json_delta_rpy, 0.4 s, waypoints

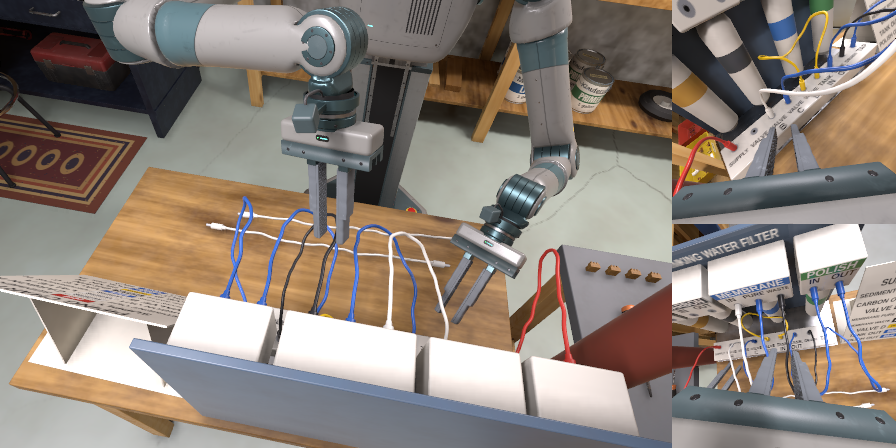R 666 -58 321, 36 11 -93, -27 -94 -22, 26. L 652 184 98, 71 -35 -61, -56 -81 -18, 26. Base. Camera 1005 -24 800, -59 -5 -80, -17 98 6

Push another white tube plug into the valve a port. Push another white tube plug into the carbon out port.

{"right": {"position": {"x": -108.1, "y": -101.5, "z": -46.6}, "rotation": {"roll": -4.4, "pitch": 3.2, "yaw": -26.6}}, "left": {"position": {"x": -59.3, "y": 0.4, "z": 4.3}, "rotation": {"roll": 19.5, "pitch": 17.6, "yaw": -11.7}}, "base": {"forward": 0.1, "left": 0.1, "turn_left": 0.0}}
